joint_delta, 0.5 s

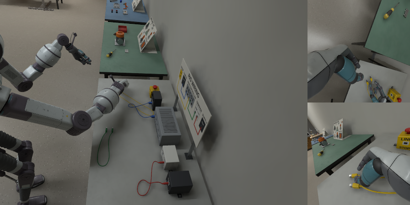R joints 74 11 -64 63 68 -31 40, 849 218 837, -14 72 -68, 98 20 0, 11, tips 21 36 153, 23 80 155, 8 54 93. L joints 31 23 23 115 41 -100 119, 668 432 967, 67 -64 -37, 0 -50 86, 10, tips 22 -36 153, 23 -80 155, 9 -54 93. Torso joints 492. Base. Camera 362 -1087 1885, 42 63 -65, 88 -45 14

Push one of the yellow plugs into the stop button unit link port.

R490486498483494513493501t500500501i500500500m500500500 L500500500500500500500501t500500500i500500500m500500500 B500500500
